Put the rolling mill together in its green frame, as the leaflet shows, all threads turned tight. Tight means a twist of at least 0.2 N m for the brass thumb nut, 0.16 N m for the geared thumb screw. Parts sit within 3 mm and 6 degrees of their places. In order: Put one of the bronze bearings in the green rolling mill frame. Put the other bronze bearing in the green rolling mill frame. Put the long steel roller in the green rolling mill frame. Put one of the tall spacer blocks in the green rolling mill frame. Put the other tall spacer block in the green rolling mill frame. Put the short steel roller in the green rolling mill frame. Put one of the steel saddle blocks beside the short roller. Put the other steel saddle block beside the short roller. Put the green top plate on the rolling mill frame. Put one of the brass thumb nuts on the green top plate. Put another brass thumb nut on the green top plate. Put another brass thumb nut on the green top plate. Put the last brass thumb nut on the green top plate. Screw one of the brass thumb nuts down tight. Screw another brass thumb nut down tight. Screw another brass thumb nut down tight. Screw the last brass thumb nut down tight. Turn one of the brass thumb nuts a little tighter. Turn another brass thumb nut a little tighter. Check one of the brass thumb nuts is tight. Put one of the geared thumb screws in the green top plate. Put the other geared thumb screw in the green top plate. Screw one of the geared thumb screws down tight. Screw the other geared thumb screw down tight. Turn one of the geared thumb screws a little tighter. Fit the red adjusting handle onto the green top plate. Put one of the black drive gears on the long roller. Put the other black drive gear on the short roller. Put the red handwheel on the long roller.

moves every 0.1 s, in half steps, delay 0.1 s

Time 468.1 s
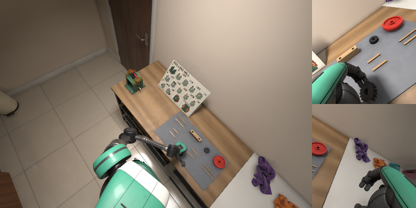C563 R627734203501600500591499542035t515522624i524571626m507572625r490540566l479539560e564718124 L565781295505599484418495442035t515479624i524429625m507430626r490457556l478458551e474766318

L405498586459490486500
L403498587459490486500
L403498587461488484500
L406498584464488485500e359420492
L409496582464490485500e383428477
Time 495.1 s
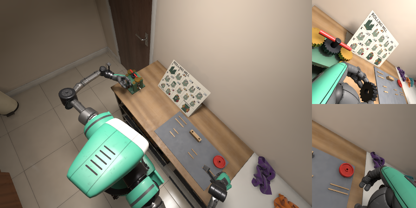C563 R605734252501600500590499543035t515522624i524571626m507572625r490540566l479539560e545718170 L460745414559516421428466439034t515479624i524429626m506431625r490457556l478458551e378712362

B500556500
B500554500
B500551500
B499547500
L501498499 B499543500
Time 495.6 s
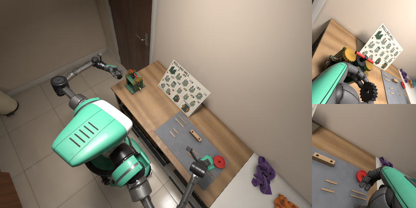C563 R586734274501600500590499543035t515522624i524571626m507572625r490540566l479539560e526718192 L441745436559516421428466439034t515479624i524429626m506431625r490457556l478458551e359712384

B500539500
B500534500
B500529500
B500523500
B500516500
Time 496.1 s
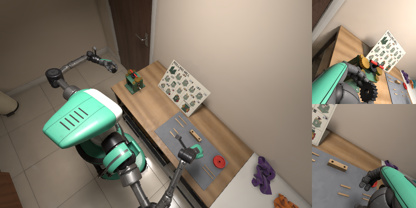C563 R574734288501600500590499543035t515522624i524571626m507572625r490540566l479539560e513718207 L429745451559516421428466439034t515479624i524429626m506431625r490457556l478458551e346712399

B500510500
Lt502475494
hold
hold
hold
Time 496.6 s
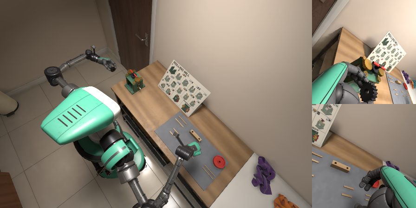C563 R572734290501600500590499543035t515522624i524571626m507572625r490540566l479539560e510718211 L427745453559516421428466439034t514479624i524429626m506431625r490457556l478458551e343712403

hold
L504498502
L528492504
L558484506
L587476512
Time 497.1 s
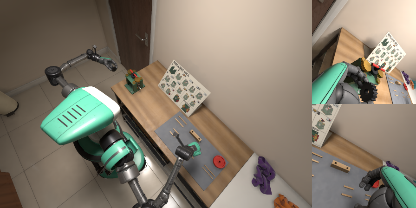C563 R571734290501600500590499543035t515522624i524571626m507572625r490540566l479539560e510718211 L431744453559516421428466439034t514479625i524429626m506431625r490457556l478458551e343712404

L604472515
L611472517
L613470515
L613470515
L607472515
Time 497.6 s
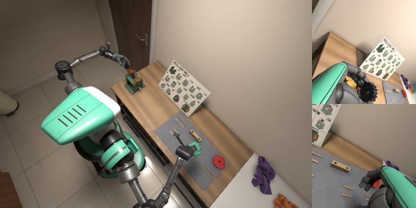C563 R572734290501600500590499543035t515522624i524571626m507572625r490540566l479539560e510718211 L459736457559515421428466440034t514479625i524429626m506431625r490457556l478458551e356712416

L593476512
L575480510
L541488506
L513494502t504475493m500512495
hold
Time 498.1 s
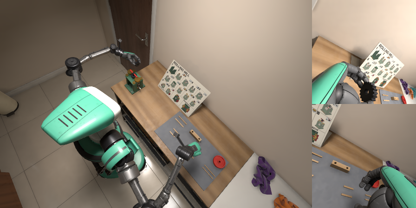C563 R572734290501600500590499543035t515522624i524571626m507572625r490540566l479539560e510718211 L478732460559516421428466440034t514479625i524429626m506431625r490457556l478458551e370711425

hold
hold
hold
L500500500
L499500501
hold
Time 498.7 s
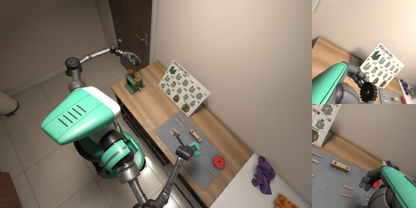C563 R572734290501600500590499543035t515522624i524571626m507572625r490540566l479539560e510718211 L477732460559516421428466439034t515479624i524429626m506431625r490457556l478458551e370711425

hold
hold
B499503500
B496510500
B491519500
B487528500
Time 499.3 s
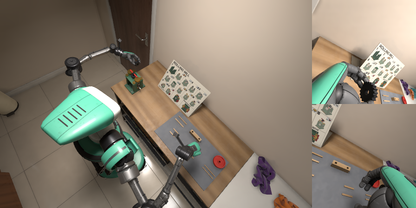C563 R571735291501600500590499543035t515522624i524571626m507572625r490540566l479539560e508718212 L477732461559516421428466439034t515479624i524429626m506431625r490457556l478458551e368711425

B484534500
B482537500
B482537501
B485534501
B488527500
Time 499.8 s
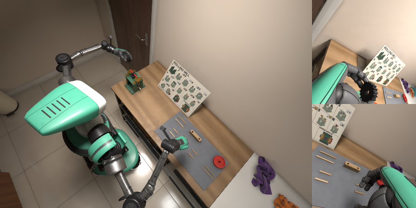C563 R554734299501600500590499543035t515522624i524571626m507572625r490540566l479539560e491718220 L459732469559515421428466439034t515479624i524429626m506431625r490457556l478458551e350711433

B492518500
B496508500
hold
Lt502475493m500511496
hold
